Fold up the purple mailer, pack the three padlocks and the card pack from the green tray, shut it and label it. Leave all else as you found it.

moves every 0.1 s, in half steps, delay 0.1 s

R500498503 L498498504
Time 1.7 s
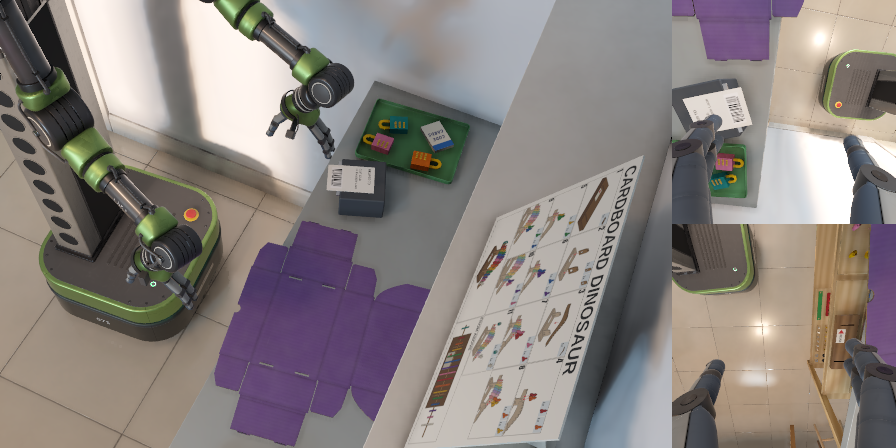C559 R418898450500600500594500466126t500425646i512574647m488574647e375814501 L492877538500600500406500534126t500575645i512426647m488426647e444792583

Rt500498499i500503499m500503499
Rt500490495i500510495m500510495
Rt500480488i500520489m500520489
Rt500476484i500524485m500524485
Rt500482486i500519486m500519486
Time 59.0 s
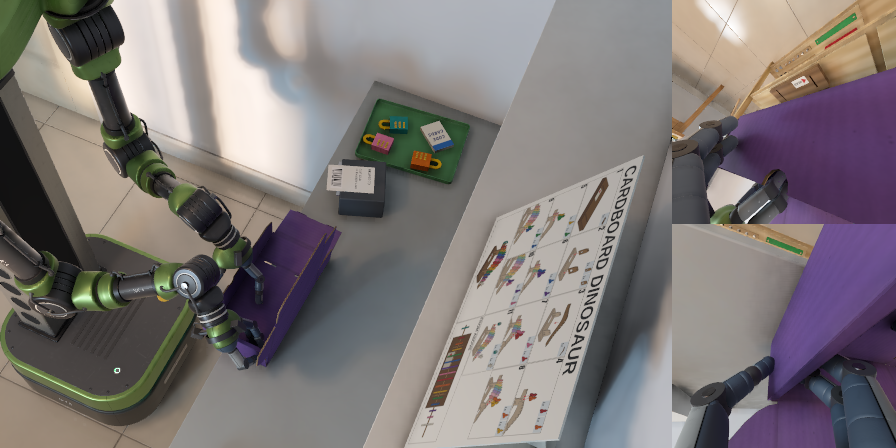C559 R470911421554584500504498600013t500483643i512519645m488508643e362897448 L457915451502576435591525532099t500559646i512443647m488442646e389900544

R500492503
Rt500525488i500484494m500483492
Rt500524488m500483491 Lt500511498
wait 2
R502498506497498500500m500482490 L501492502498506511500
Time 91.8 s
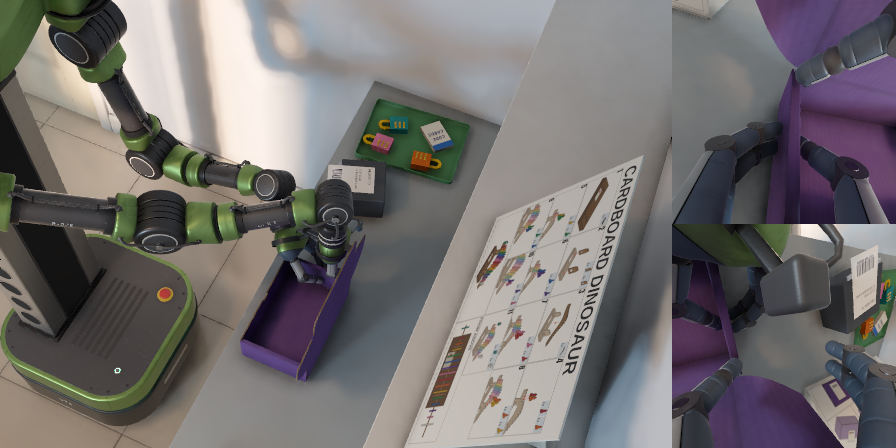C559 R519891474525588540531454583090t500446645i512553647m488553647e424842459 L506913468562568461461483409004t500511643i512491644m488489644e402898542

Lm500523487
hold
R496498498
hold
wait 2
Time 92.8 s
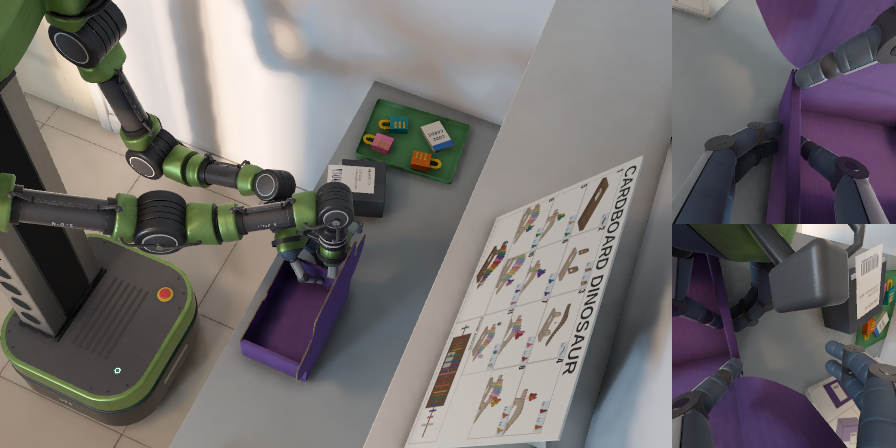C559 R519894474525588540531454583090t500446645i512553647m488553647e424842459 L506913468562568461461483409004t500511643i512491644m488489644e402898542

R500522503 Lt500487495m500517491
R500530503 Lt500488495i500505498m500516491
R500534503t500498501 Lt500490496i500504498m500515492
R499536506 Lt500492497i500504499m500514493
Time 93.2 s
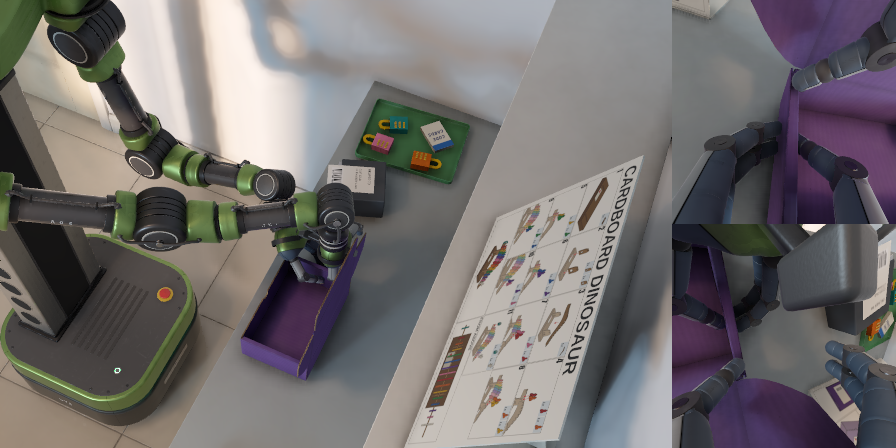C559 R519895474524589539531455584086t500450645i512553647m488553647e425840459 L506913469562568461461483409004t500511644i512490644m488489644e402898542

R499536506t500494501 Li500504499
Rt500491501 Lt500493498
Rt500489500 Lm500514493
Rt500486500
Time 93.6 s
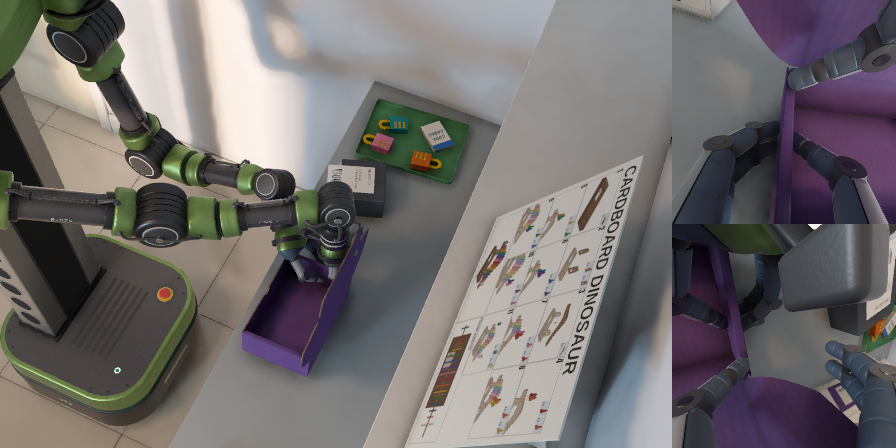C559 R519896474524590537531457585082t500454645i512553647m488553647e426837459 L506913469562568461462483409005t500510644i512489645m488488644e402898542

Rt500485500 Lt500495498m500513494
Rt500483500 Lt500496499i500505499m500512495
Rt500482499 Li500504499m500511495
Rt500482499 Lt500497499
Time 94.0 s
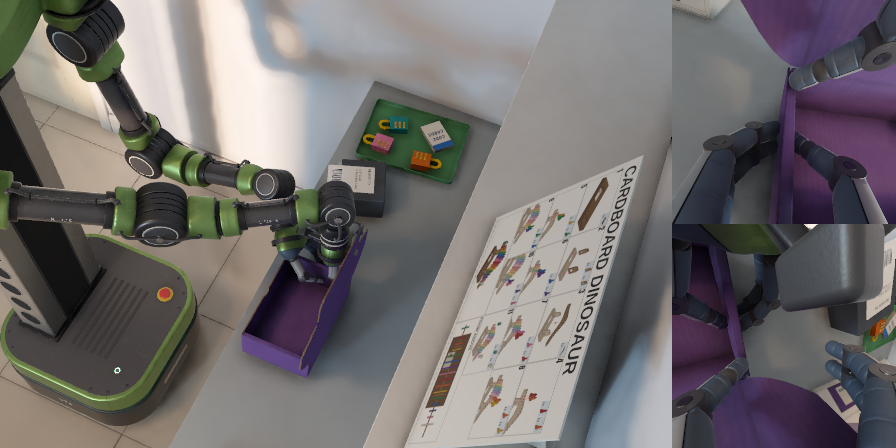C559 R519895474524590537531457585084t500451646i512553647m488553647e426837460 L506913469562568461461483409005t500511644i512489645m488488644e403898542

R500534503t500483499 Lt500497499i500502500m500508497
R498522501t500485499 Lt500498499i500500499m500503499
R497508500 Lt500500499i500498500m500499500
R497492495 Lt500501500i500497500m500498500
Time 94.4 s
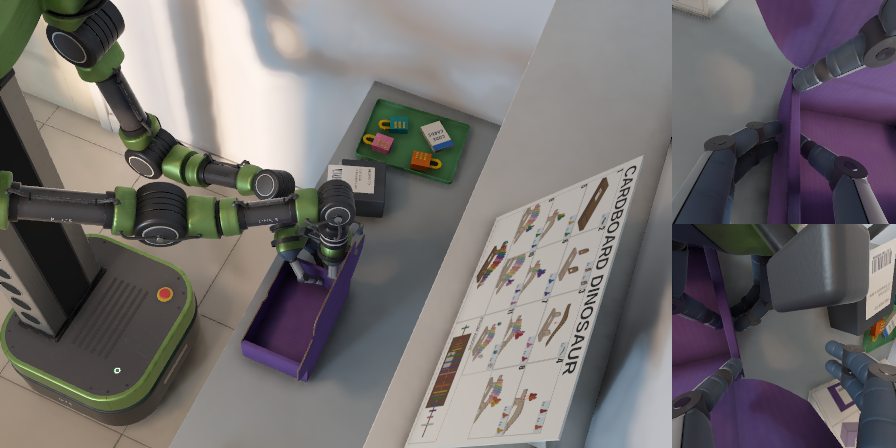C559 R519895474524590537531457585091t500445646i512553647m488553647e426837460 L505913468562568461461483409007t500513645i512490645m488488644e403898542

R492476486t500489498 Lt500502500i500496501m500496500
R477470457t500492498 Lt500503499i500495500m500495500
R462466429506502498500t500507500 Lt500513500i500489501m500488501
R448482410504510502500t500511501 Lt500512501i500489501m500491502
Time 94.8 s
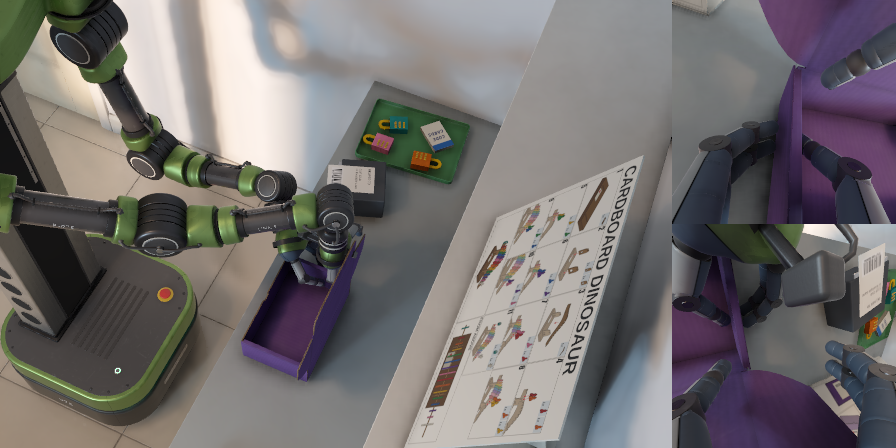C559 R518891470524589539531454584102t500434644i512553647m488553647e424843458 L506914468561569461461483409015t500516644i512485645m488483644e402898542

R443494403502516503500t500506501i500496500m500496500
R440502410500508497500t500509501i500495500m500490500 Lm500497501
R437502422496496488500t500513500i500495500m500495500
R433498437491484484500i500495500m500495500 Li500498501
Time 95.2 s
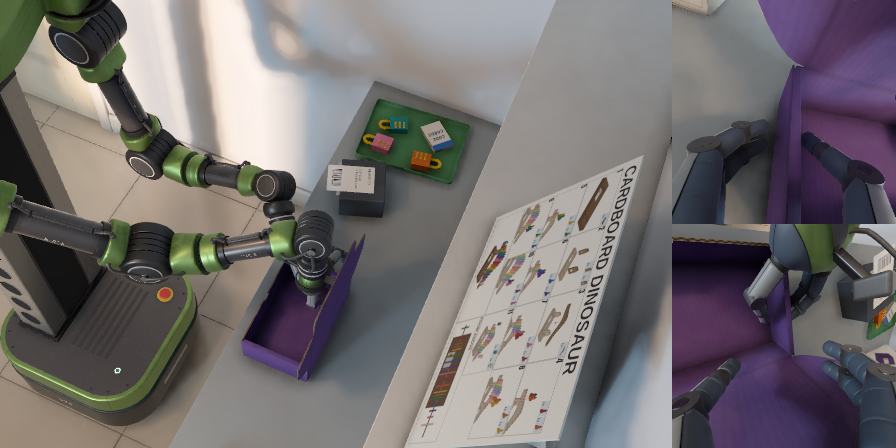C559 R508890453527588539535453581085t500446646i512549647m488547647e417856449 L506914468561569461461483409034t500526645i512475646m488475646e402898542

R430496447486476483500t500504500i500495500m500497500 L497496500
R431494451482472486500t500501500i500499500m500499500 L498484501
R432496453482470486500t500506500i500495500m500495500 L498470501
R433496455483468483500t500503500i500498500m500499500 L498452501
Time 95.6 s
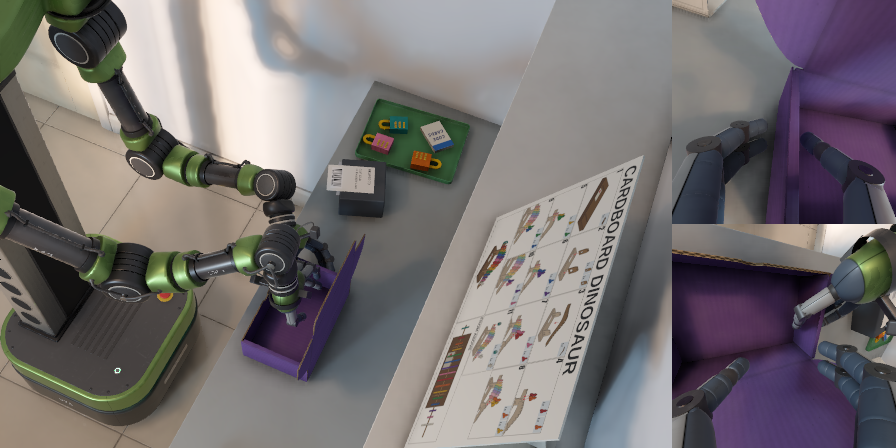C559 R494889442531588535515459590072t500455646i512544647m488544647e403873445 L506911468561569461461483409035t500527645i512474647m488475646e403898542

R430496454483466480500t500505500i500495500m500496500 L497442500
R430496454484464477500t500499500i500501500m500501500 L497454500
R435496458485466479500i500501500m500501500
R455498471490476485500
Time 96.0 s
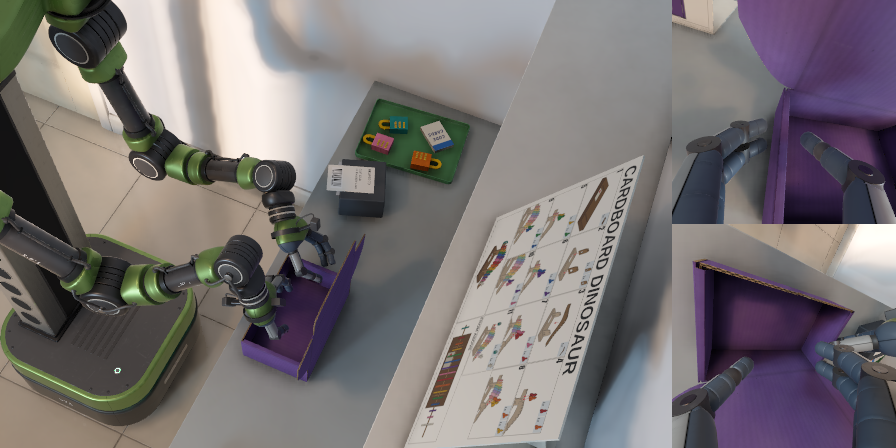C559 R484889435535587533493467594068t500457646i512542647m488542647e394881443 L505904468561569461461483409035t500527645i512474647m488475646e404897541

R478498486
L500500500
hold
hold
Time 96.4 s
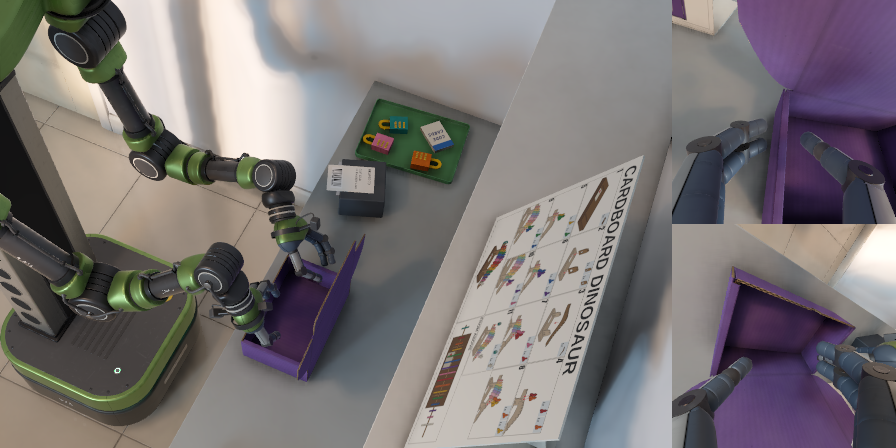C559 R480889432537587533485470594070t500456646i512543647m488543647e388885442 L506904468561569461461483409035t500527645i512474647m488475646e405897541

hold
hold
L496498501
L494496502
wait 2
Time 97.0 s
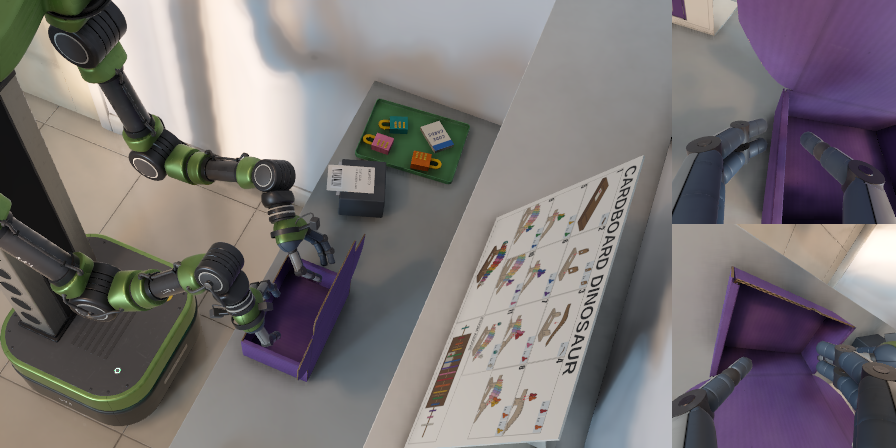C559 R480889432536587533485470594070t500456646i512543647m488543647e388885442 L505903468561569461461483409035t500527645i512474647m488475646e404897541

L498498501
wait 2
R498496501
R498490501e500490500 L498490501e502490499
R497476500e500476500 L497476500e502476499
R497460500e500460500 L497458500e502460499
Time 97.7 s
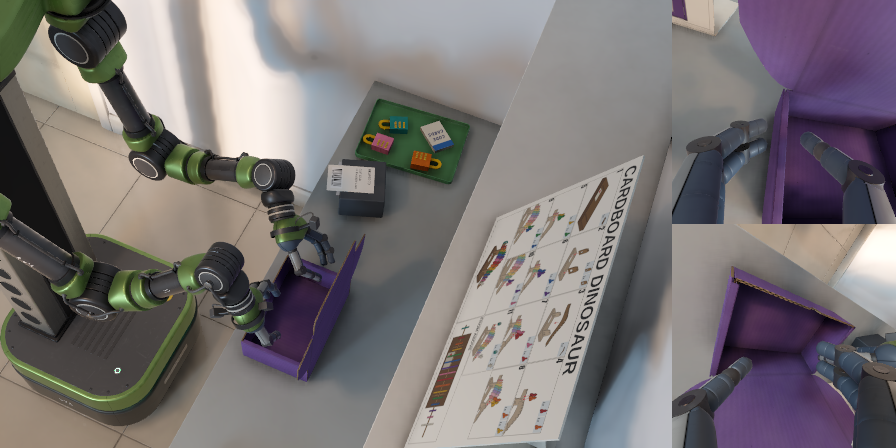C559 R480888432536587533485470594070t500456646i512543647m488543647e388884442 L505902469561569461461483409035t500527645i512474647m488475646e404896541

R497446500e503450500 L497446500e503452498
R498436501e507446500 L498438501e506448498
R498440501e506448501 L498440501e506450498
R498446501e503450500 L498446501e504450499
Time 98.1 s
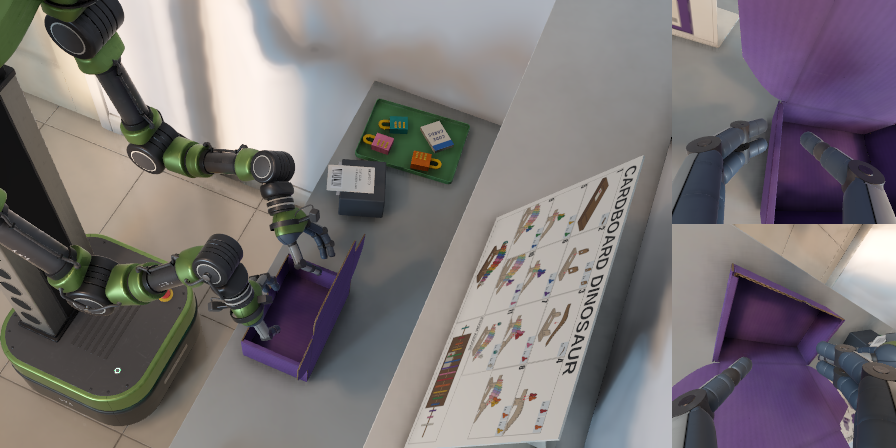C559 R480879432537587533485470594070t500456646i512543647m488543647e388877442 L505894468561569461461483409035t500527645i512474647m488475646e405889541

R498452501e500450500 L498450501e502450499
R497448500e500448500 L497448500e502448499
R497448500e500448500 L497450500e502448499
R497448500e500448500 L497448500e502448499
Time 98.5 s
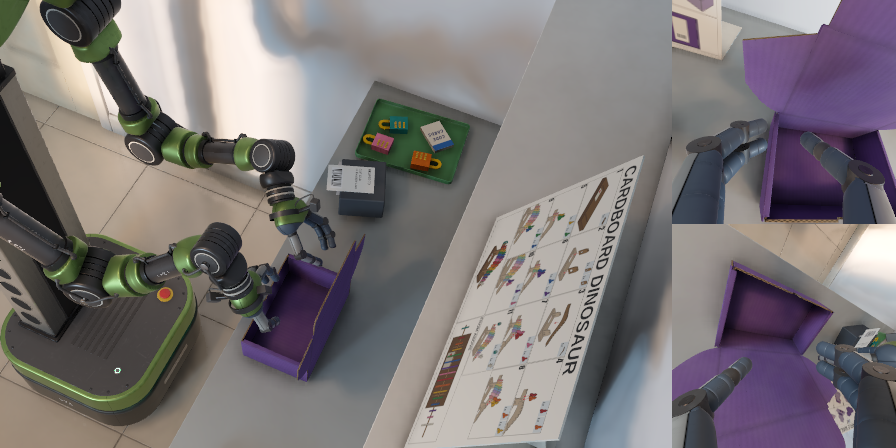C559 R480870432536587533485470594070t500456646i512543647m488543647e389868442 L505885469561569461461483409035t500527645i512474647m488475646e405880541

R498448501e500448500 L498448501e502448499
R498448501e501448502 L498446501e502448499
R498452501e500450500 L498450501e502448499
R497462500e494454502 L498462501e498450501
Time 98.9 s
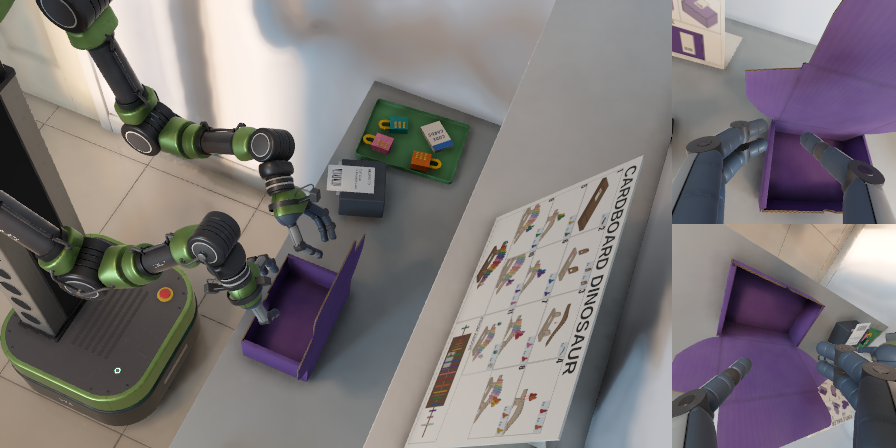C559 R480861432536587533485470594070t500456646i512543647m488543647e388858442 L505875469561569461461483409035t500527645i512474647m488475646e405871541

R497476500e496470501 L497478500e498466501
hold
hold
hold
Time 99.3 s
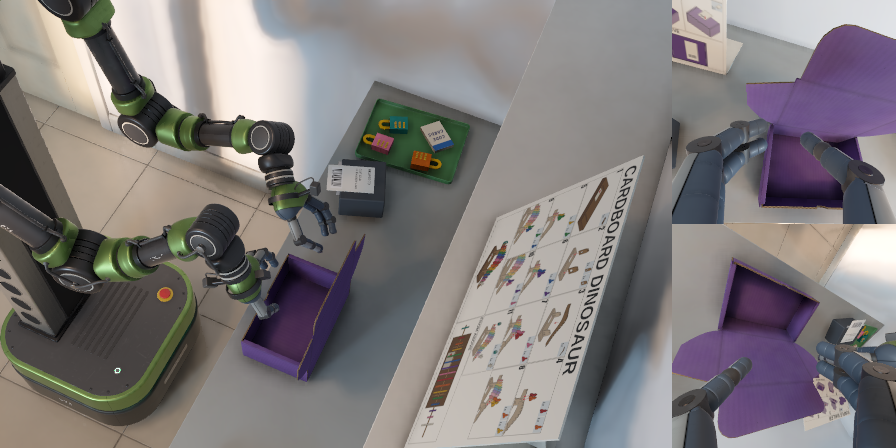C559 R480856432536587533485470594070t500456646i512543647m488543647e388852442 L505870469561569461461483409035t500527645i512474647m488475646e404864541

R498498501 L500496500
hold
R496498501499500498500t500502500i500498500m500498500 L498498501499500498500t500502500i500499500m500498500
R472500485497498495500 L497502520511506477500t500510500i500490500m500489500
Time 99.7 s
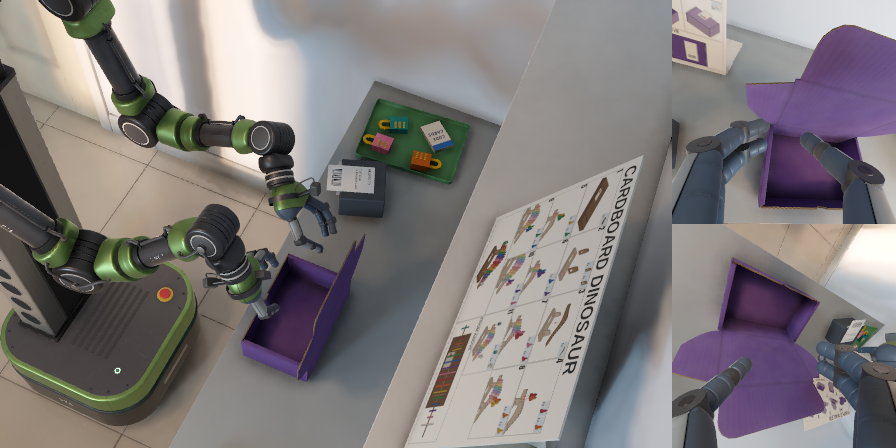C559 R480856432536587533485470594070t500456646i512543647m488543647e388852442 L505870468561569461461483409035t500527645i512474647m488475646e404864541

R437504464496496491500t500511499i500491500m500492500 L497510544526512447500t500518500i500482500m500481500
R408506448493496487500t500504500i500496500m500496500 L495514565540518425500t500524500i500476500m500476500
R394506441494496485500t500510499i500492499m500491499 L494516573548522416500t500523500i500477500m500477500
R391506440494494485500t500498500i500501500m500501500 L496514574554526417500
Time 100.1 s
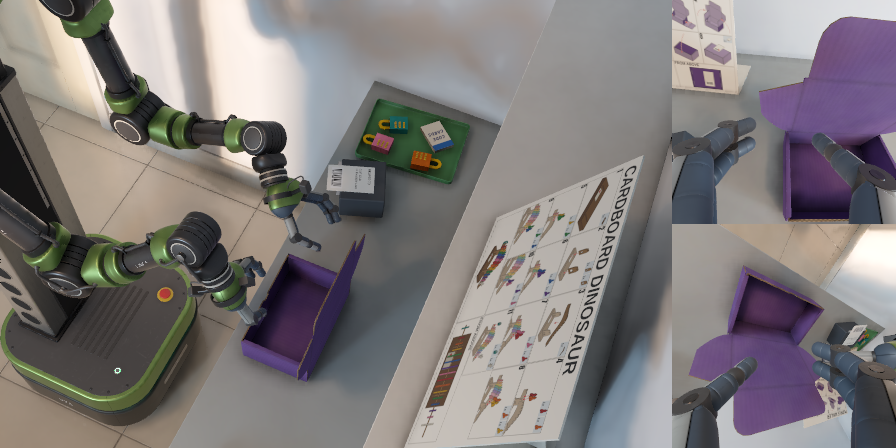C559 R471857427540586532482473595057t500463645i512537647m488538647e379857441 L506872475575556465454505411069t500544646i512458647m488457647e397866545

R394508441494494485500m500502500 L499518574556528420500i500492499
R396508441492494486500 L502518575558530424500
R398508440492494486500 L503518576561532427500
R396508441492494486500 L501516578563534430500m500499500
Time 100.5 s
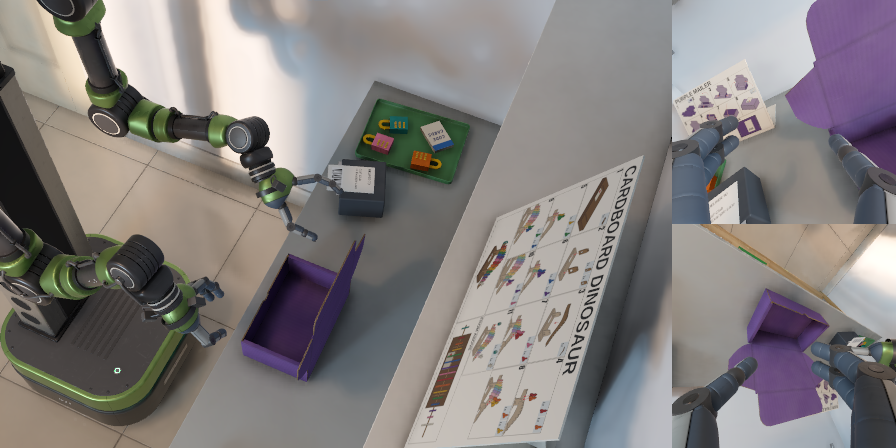C559 R452858416547583530476479595059t500462645i512537647m488538646e361864441 L506874488590525464456557430098t500558646i512443647m488443647e384867551

R396508441492494486500 L501514578567534435500
R395508442492496486500 L500514576569536438500
R396508441494496485500 L503514576572536443500
R396508441494494485500 L503514576573538448500
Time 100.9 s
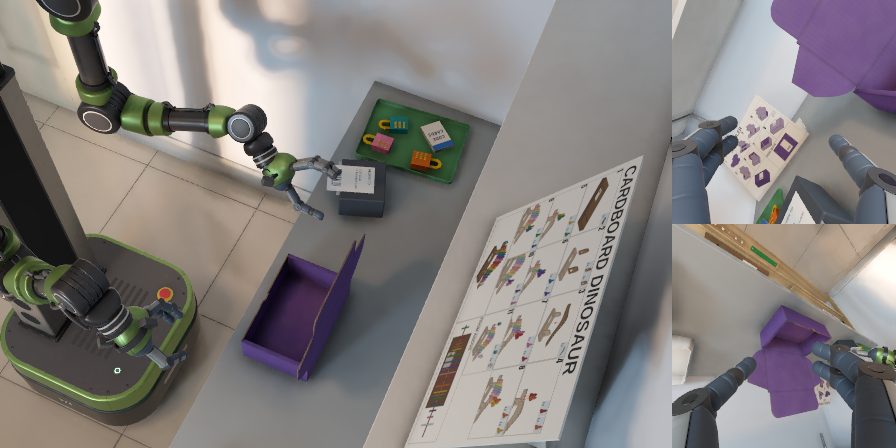C559 R431859403555579528471487595059t500461645i512538647m488538646e341867447 L507877504585503447481595475099t500559646i512442647m488442647e378867553

R396508441492494486500 L504512578575540451500
R396510441492494486500 L504510578577542457500
R396510441492496486500 L506510577580542460500
R395510440492496486500 L505510575582544466500
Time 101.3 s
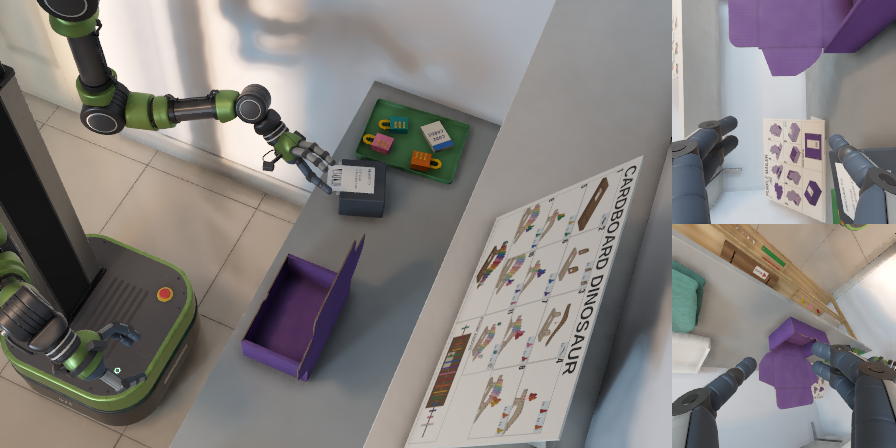C559 R415861394560575527467493594059t500461645i512538647m488538646e336867453 L507879516573507432507598517099t500559646i512442647m488442647e380867552

R396508441492496486500 L505508575582544471500
R420506457495496489500 L504508574583544475500
R456502477 L504506574584544479500
R485500493 L504508574584546487500
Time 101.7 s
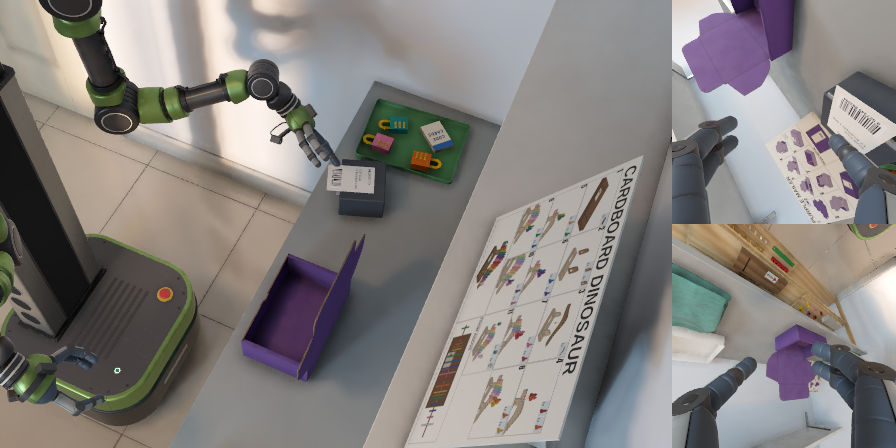C559 R397862384566571525464500593059t500461645i512538647m488538646e336867458 L508882529555532423535575556099t500559646i512442647m488442647e387867552

L505506573585546491500
L505508573585546495500
L504508571586548500500
L503508569585548505500
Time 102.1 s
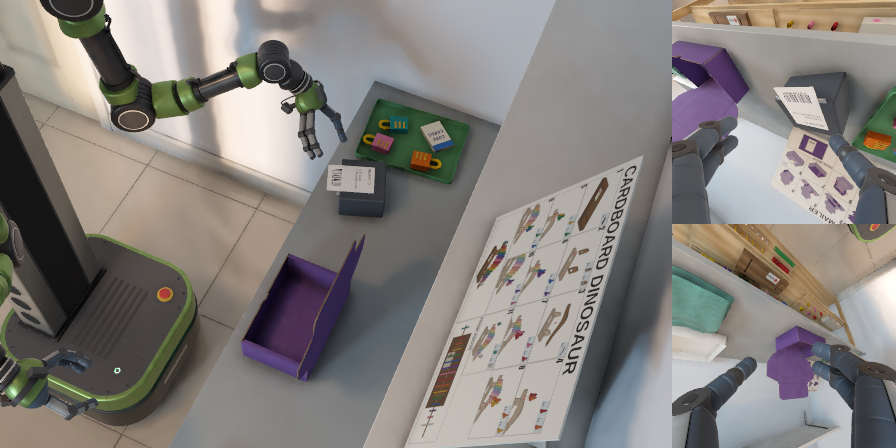C559 R396863383566570526463501593059t500461645i512538647m488538646e336867457 L509884543538567436559536572099t500559646i512442647m488442647e396866554

L503508569584546511500
L505508568582546515500
L505508565582546518500
L503506549562534517500
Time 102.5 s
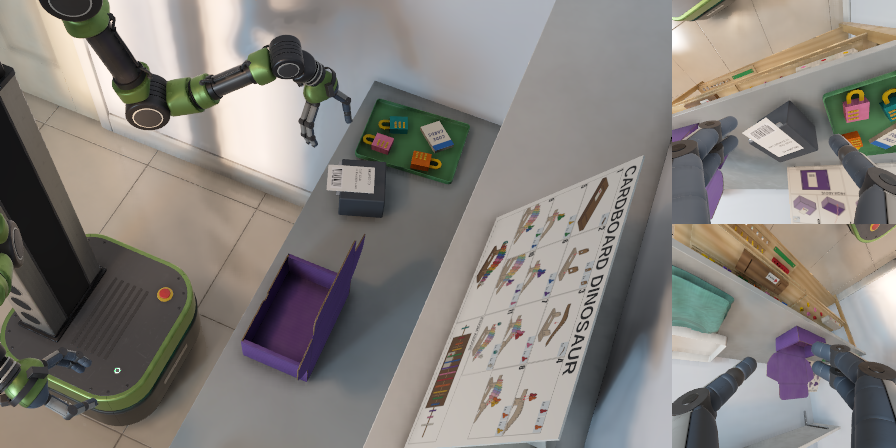C559 R396863383566571526463501593059t500461645i512538647m488538646e336867457 L509887556519594470579503562099t500559646i512442647m488442647e405865554

L500502527534518510500
hold
hold
hold
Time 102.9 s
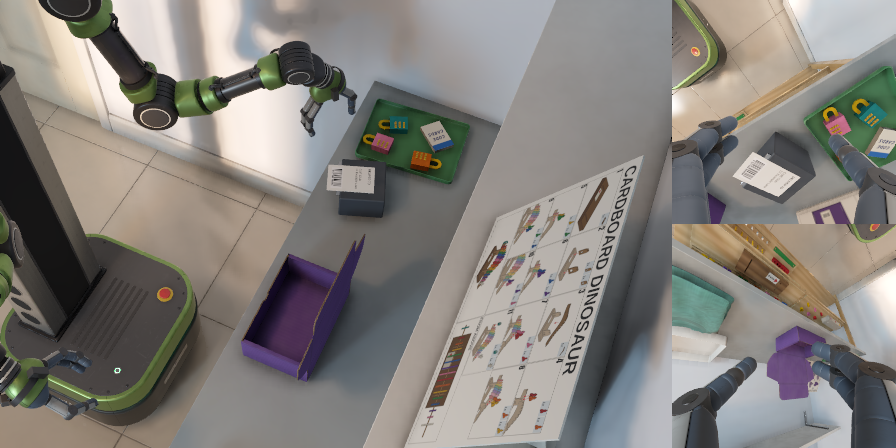C559 R396863383566571526463501593059t500461645i512538647m488538646e336867457 L510888563509599495587495548099t500559646i512442647m488442647e408864553

hold
B504503500
B513509500
B524517499
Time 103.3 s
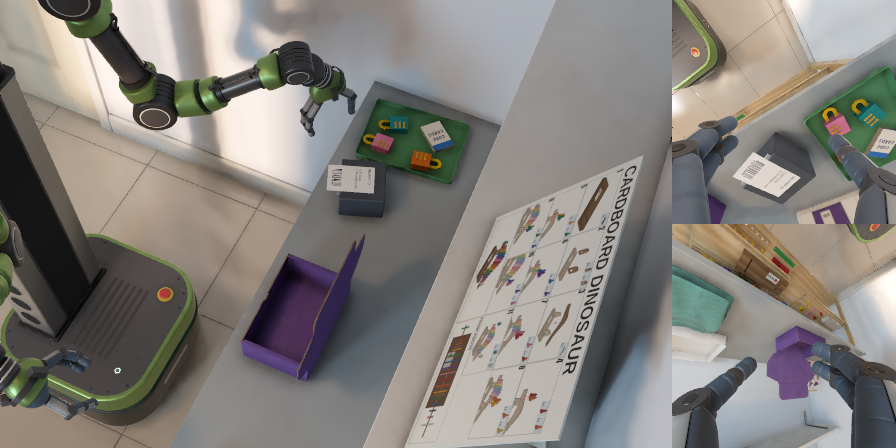C559 R396863383566570526463501593059t500461645i512538647m488538646e337867457 L510888563509599495587494548099t500559646i512442647m488442647e409864553

B535525499
B543531499
L510506503 B548534499
B549535498
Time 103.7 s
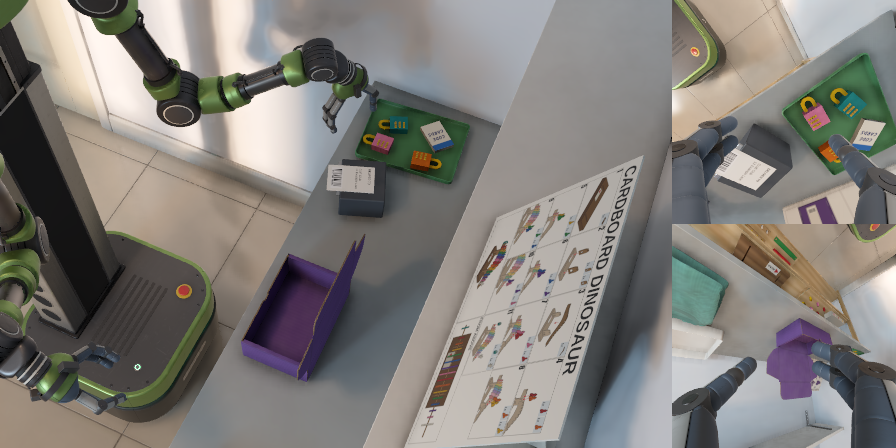C559 R412862386566570525464501593059t500461645i512538647m488538646e353867461 L526887566509599495587494548099t500559646i512442647m488442647e426864557

B548534498
B544531498
B537526499
B527520499
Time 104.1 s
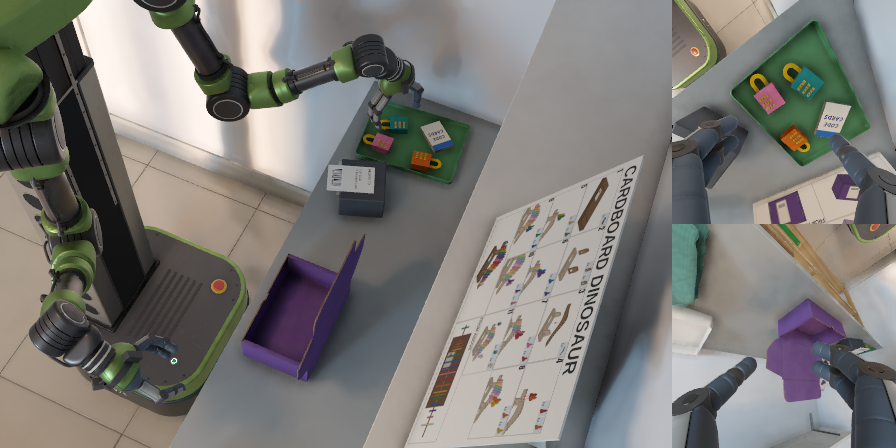C559 R438863391566571525464501593059t500461645i512538647m488538646e378867466 L553888571509599495588495548099t500559646i512442647m488442647e451864561

B516512500
hold
hold
hold
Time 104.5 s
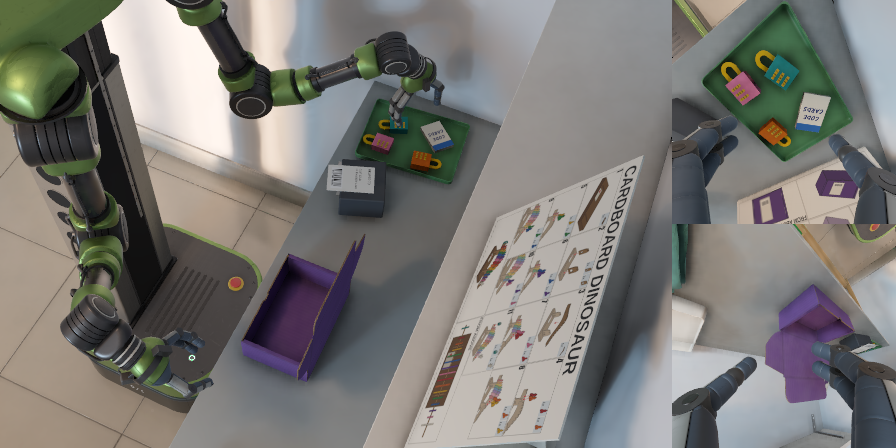C559 R447862393566571525464501593059t500461645i512538647m488538646e388867468 L563888573509599495588495548099t500559646i512442647m488442647e460864563

hold
hold
hold
hold
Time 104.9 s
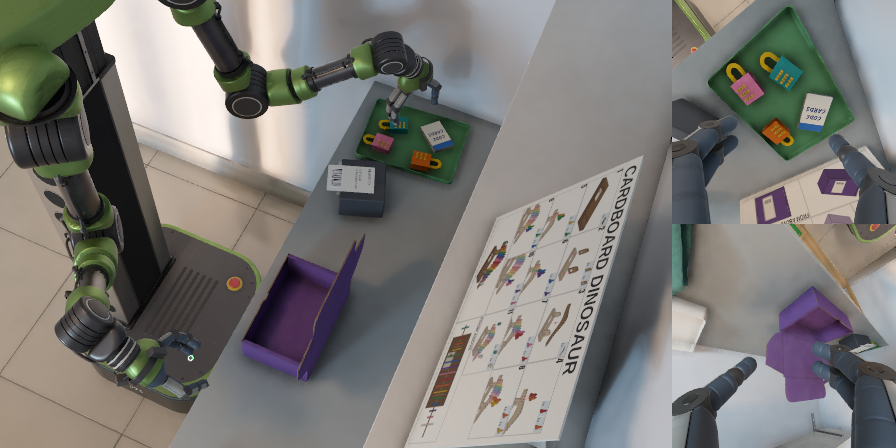C559 R446863393566570525464500593059t500461645i512538647m488538646e387867468 L562888572509599495588494548099t500559646i512442647m488442647e461864563

hold
hold
hold
hold
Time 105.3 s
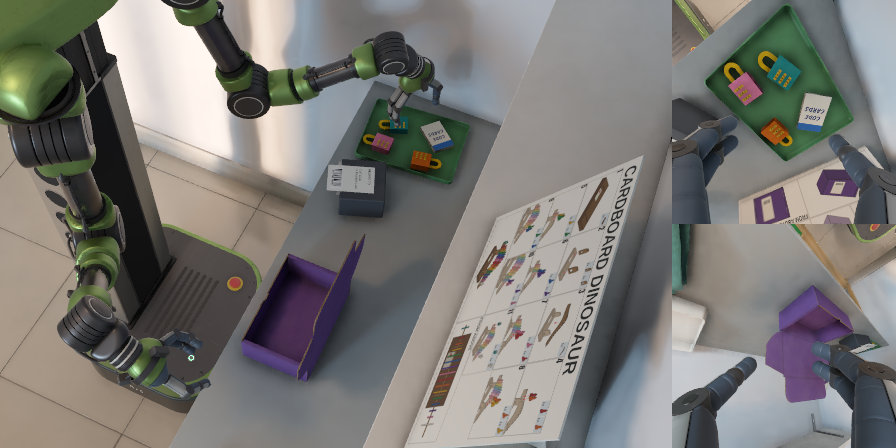C559 R447863393566571525464501593059t500461645i512538647m488538646e387867468 L562888572509599495588494548099t500559646i512442647m488442647e461864563

hold
L545514512502502503500t500495500i500506500m500506500
L588530520505506507500t500489500i500512500m500512500
L603546524506508508500t500489500i500512500m500512500
